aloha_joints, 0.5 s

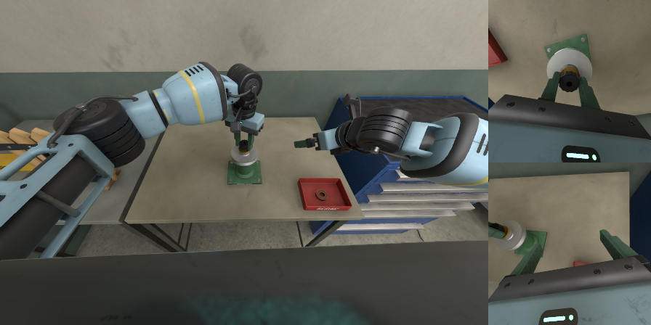R joints 84 64 -72 126 -130 64 51, 507 -242 206, 67 20 -71, 28 -96 0, 110. L joints 102 2 -87 62 -93 92 -150, 537 -19 170, -1 0 -100, 50 86 -1, 36. Torso joints 490. Base. Head -2 50. Camera 126 -3 559, 64 -2 -77, -4 -100 0
[1.774, 0.034, -1.512, 1.090, -1.626, 1.605, -2.617, 0.33, 1.469, 1.109, -1.259, 2.206, -2.273, 1.125, 0.891, 1.00, 0.490, 0.000, 0.000, 0.000, -0.039, 0.872]

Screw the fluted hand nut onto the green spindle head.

[1.775, 0.033, -1.511, 1.088, -1.626, 1.606, -2.617, 0.47, 1.469, 1.108, -1.259, 2.206, -2.273, 1.125, 0.891, 1.00, 0.490, 0.000, 0.000, 0.000, -0.038, 0.872]
